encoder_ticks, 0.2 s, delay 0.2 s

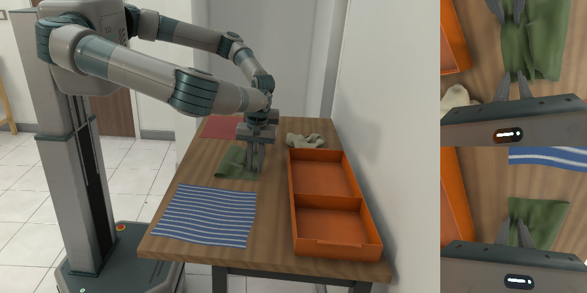R joints 79 23 -104 90 81 -68 -13, 610 -69 14, 0 7 -100, -99 13 1, 20. L joints 75 22 -96 87 -103 74 -24, 622 68 14, 0 -6 -100, -100 2 0, 20. Torso joints 773. Base. Camera 639 -1117 625, -13 88 -45, 99 14 -1
2951,2306,860,3071,2970,1276,1899,20,2896,2302,951,3040,878,2890,1776,20,773,0,0,2048

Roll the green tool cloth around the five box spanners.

2948,2309,857,3081,2964,1278,1908,15,2893,2305,948,3052,872,2888,1785,16,772,0,0,2048
